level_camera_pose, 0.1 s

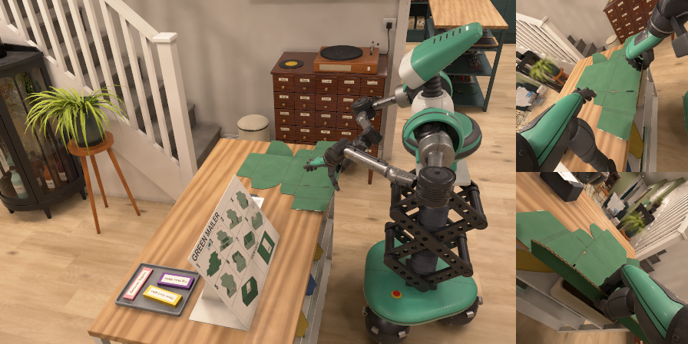R 286 1028 1554, -6 99 16, -96 -10 27, 0, tips 16 39 124, 21 52 126, 4 51 124, -12 50 122, -27 49 110. L 195 933 1341, 0 100 0, 44 0 -90, 96, tips 15 34 109, 21 -126 110, 4 -128 111, -13 -128 107, -30 -123 86. Base. Camera 1884, -4 55 84, 100 6 0
R571757638494599516404490527000t500500500i500500500m500500500r500500500l500500500 L549733585500600500544500410096t500500500i500500500m500500500r500500500l500500500 B500500500

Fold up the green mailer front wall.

R568757641497599517409490540000t504533482i498480490m500493496r501496498l500501500 Li500499500
